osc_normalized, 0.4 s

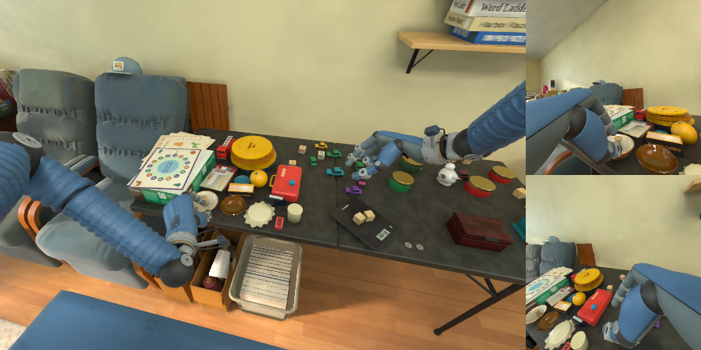R 770 -164 264, -14 63 -76, 97 22 0, 26, tips 27 39 197, 28 111 200, 11 70 119, -18 65 106. L 604 361 109, 71 -1 -70, -52 -68 -52, 7, tips 26 -51 198, 29 -98 200, 11 -70 120, -19 -65 106. Camera 104 20 764, 74 16 -66, 21 -98 0

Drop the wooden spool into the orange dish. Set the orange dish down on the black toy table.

[-0.002, -0.002, 0.001, 0.000, 0.000, 0.000, 0.66, 0.000, 0.000, 0.000, 0.000, 0.000, 0.000, 0.000, 0.000, 0.000, 0.000, 0.000, 0.000, -0.117, -0.074, 0.208, 0.000, 0.000, 0.000, 0.91, 0.000, 0.000, 0.000, 0.000, 0.000, 0.000, 0.000, 0.000, 0.000, 0.000, 0.000, 0.000]
